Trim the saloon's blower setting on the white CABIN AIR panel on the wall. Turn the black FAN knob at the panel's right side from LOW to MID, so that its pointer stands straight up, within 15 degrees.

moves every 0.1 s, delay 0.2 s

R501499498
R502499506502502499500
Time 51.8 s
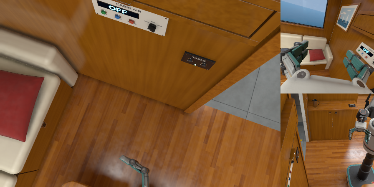C578 R481667230420522555557500582120e535561139

R504500518505504498500
R506502532509506496500
R508503544511509494500
R509504548512510493500
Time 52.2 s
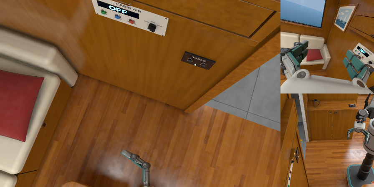C578 R482668239424521561561492579120e535563145

R510504547513511492500
R511505547513512492500
R511506546512512492500
R511507546511512492500
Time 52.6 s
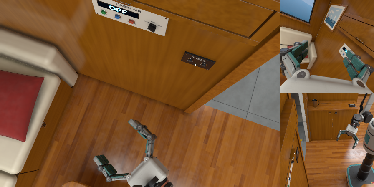C578 R486670261437516576571470564120e532568160

R511507546511512491460
R511508545511513491460
R511510543510513492460
R510513542509514492460
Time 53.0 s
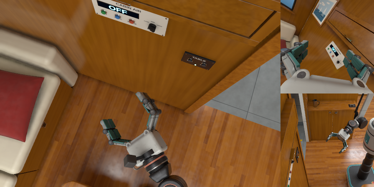C578 R491674283454509588575451544119e528576175

R510516541509515492460
R510520539508515491460
R510523537506515491500
R511526534505516492500
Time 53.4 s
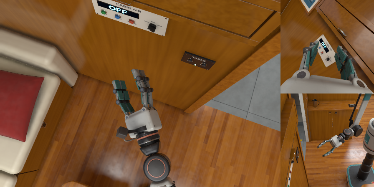C578 R495683302474501597575437521052e522589190

R511529531504516492500
R511532530502516491500
R510532529500517491500
R511529528498517492500
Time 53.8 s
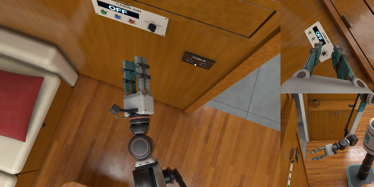C578 R499696317498497600568427499040e514605203

R511524528497516492500
R511517527497515492500
R511510525497514493500
R509505520497511494500
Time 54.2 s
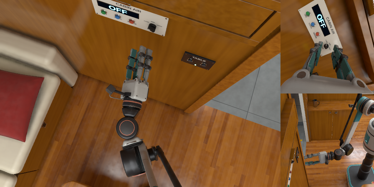C578 R503708331522498598556419486040e509619209

R507501515498508496500
R505498508499505498500
R502498502499502499500
hold
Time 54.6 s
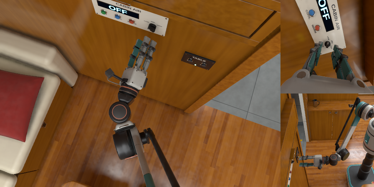C578 R506710338534500594549415482040e507624211

hold
hold
hold
hold
